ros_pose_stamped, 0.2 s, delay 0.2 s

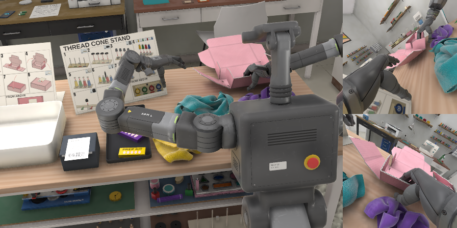R 553 -35 49, 23 27 -94, 96 10 27, 25, tips 15 30 123, 21 68 125, 4 70 125, -12 69 122, -28 72 109. L 599 277 105, 22 -45 -87, -37 78 -50, 96, tips 15 12 123, 21 -106 124, 4 -107 125, -12 -107 121, -28 -104 102. Base. Camera -812 390 856, 83 -5 -56, -10 -99 -5
right_pose: {position: {x: 0.5533, y: -0.0355, z: 0.0489}, orientation: {x: -0.646, y: -0.742, z: -0.180, w: 0.001}}
right_gripper: {position: 0.0247}
right_thumb: {thumb_x: 0.0154, thumb_y: 0.0297, thumb_z: 0.1231}
right_index: {index_x: 0.0209, index_y: 0.0685, index_z: 0.1251}
right_middle: {middle_x: 0.0039, middle_y: 0.0702, middle_z: 0.1251}
right_ring: {ring_x: -0.0123, ring_y: 0.0691, ring_z: 0.1216}
right_little: {little_x: -0.0277, little_y: 0.0715, little_z: 0.1094}
left_pose: {position: {x: 0.5988, y: 0.2767, z: 0.1049}, orientation: {x: -0.213, y: 0.942, z: -0.252, w: 0.058}}
left_gripper: {position: 0.0960}
left_thumb: {thumb_x: 0.0150, thumb_y: 0.0121, thumb_z: 0.1230}
left_index: {index_x: 0.0209, index_y: -0.1061, index_z: 0.1240}
left_middle: {middle_x: 0.0042, middle_y: -0.1069, middle_z: 0.1249}
left_ring: {ring_x: -0.0123, ring_y: -0.1073, ring_z: 0.1214}
left_little: {little_x: -0.0280, little_y: -0.1041, little_z: 0.1018}
base: {forward: 0.0000, left: 0.0000, turn_left: 0.000}

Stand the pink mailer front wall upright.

right_pose: {position: {x: 0.5523, y: -0.0360, z: 0.0482}, orientation: {x: -0.655, y: -0.740, z: -0.141, w: 0.066}}
right_gripper: {position: 0.0156}
right_thumb: {thumb_x: 0.0153, thumb_y: 0.0339, thumb_z: 0.1231}
right_index: {index_x: 0.0209, index_y: 0.0609, index_z: 0.1245}
right_middle: {middle_x: 0.0039, middle_y: 0.0651, middle_z: 0.1252}
right_ring: {ring_x: -0.0123, ring_y: 0.0608, ring_z: 0.1216}
right_little: {little_x: -0.0277, little_y: 0.0634, little_z: 0.1094}
left_pose: {position: {x: 0.5988, y: 0.2774, z: 0.1046}, orientation: {x: -0.213, y: 0.942, z: -0.252, w: 0.058}}
left_thumb: {thumb_x: 0.0148, thumb_y: 0.0122, thumb_z: 0.1233}
left_index: {index_x: 0.0209, index_y: -0.1062, index_z: 0.1243}
left_middle: {middle_x: 0.0041, middle_y: -0.1067, middle_z: 0.1250}
left_ring: {ring_x: -0.0124, ring_y: -0.1072, ring_z: 0.1214}
left_little: {little_x: -0.0284, little_y: -0.1050, little_z: 0.1017}
base: {forward: 0.0000, left: 0.0001, turn_left: 0.000}
